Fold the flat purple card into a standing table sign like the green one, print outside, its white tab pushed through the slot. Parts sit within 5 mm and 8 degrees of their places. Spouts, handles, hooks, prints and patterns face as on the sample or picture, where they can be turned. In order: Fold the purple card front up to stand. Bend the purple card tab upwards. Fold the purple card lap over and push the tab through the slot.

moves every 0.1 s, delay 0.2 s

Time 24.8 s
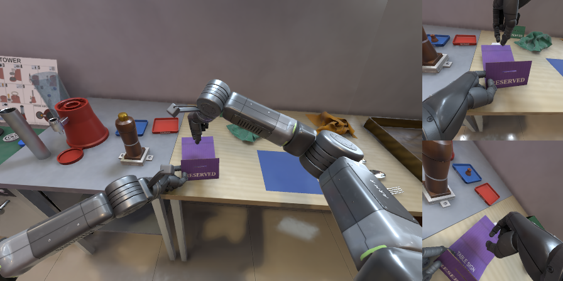C540 R492598374503599488469513594001t515535623i516559624m506544574r490540565l479539559e567565321 L486622334564576511523495403000t533423595i529390621m505460564r490463558l478462554e398593256

R498511532490508497500t499494502i499506502m500500501r500500501l500500501 Lt499499499i495509503l500500501
R498508524493506498500 Li495510503
R499508522494505499500
R498507521494505499500 Li495509503l501500500
R499511515496503499500t500499500
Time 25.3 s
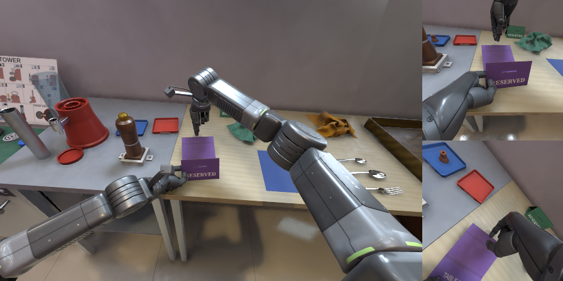C540 R491603387505596471483529594003t515534624i516560625m506544574r490540566l479539560e546560322 L486622334564576511523495403000t533423595i529391621m505460564r490463558l478462555e399593256

R500514505 Lt500498498i495509504
R502518497501501499500
R503517493503501500500
R502515493508500501500 Li495507503
R502515494514500502500e541521502
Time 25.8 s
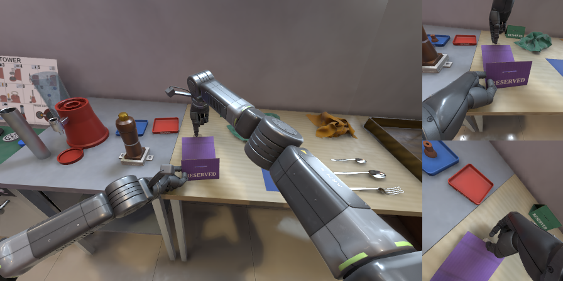C540 R490611391505594468487533594004t515533624i516561625m506544574r490540566l479539560e540562321 L486622334564576511523495403000t533423595i529391622m505460564r490463558l479462555e399593256

R502514494518500503500e543520500 Li495508502
R502514494520500503500e540519497
R501511494520500503500e532517495 Li496507502
R500507494519500503500t500498501e525514495
R500503493515500502500i500497500 Lt500497497i495507502
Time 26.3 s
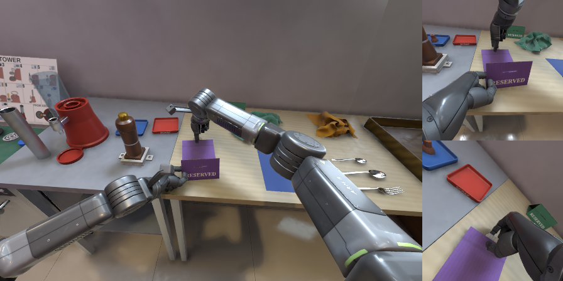C540 R491618390501600496487504599005t515534624i515563626m507544574r490540566l479539560e559571321 L486622334564576511522495403000t533422595i529391622m505460564r490463558l479462555e398592256

R501501491511500502500
R501500491503500501500i500497499 Li495507501l500501500
R501500492493500499500t501496501
R501500494485500497500i501496499 Lt499498498l499500500
R500501496483500497500i501495499 Li495508502
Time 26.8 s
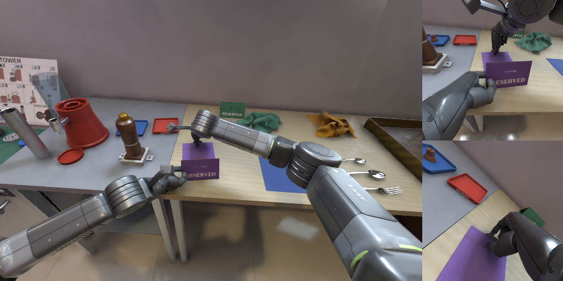C540 R491618387499600509487491599005t515533624i515564626m507544574r490540566l479539560e565574320 L486622334564576510522494403000t533421594i529391621m505460564r490463558l478463555e398593256

R499501497485499498500t500499500i501494498 Li495509503
R499500497t500501500i501492498
Li495509503l501500500
R500501497499500500500t499501500i501490498 Lt500499498
Ri501489497 Li495508503
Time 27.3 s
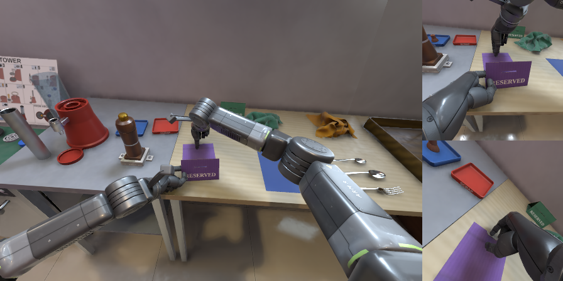C540 R491619385502600491486509599008t516532625i515566626m507544574r490540566l479539560e560572321 L486622334564576511523495403000t532421594i529391621m505460564r490463558l478463554e398593256

Ri502488497
Ri502488497 Li495507503
Ri502487496 Li495506502
R499501497i502486496 Lt500498498
Li495505502
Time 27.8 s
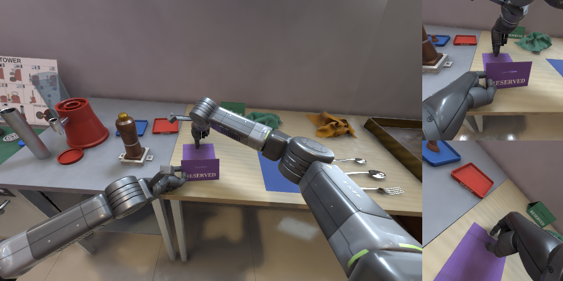C540 R492619386501600491487509599007t515532625i515565626m507544574r490540566l479539560e560572321 L486622334564576511523495403000t533422594i529392622m505460564r490463558l478463554e398593256

R501499496501501500500i502486496
R503498494504503500500i502485496
R503499494501503500500 Li495504501
R502503495497501500500i501491497
R500502499496500500500i499505502 Li495504501
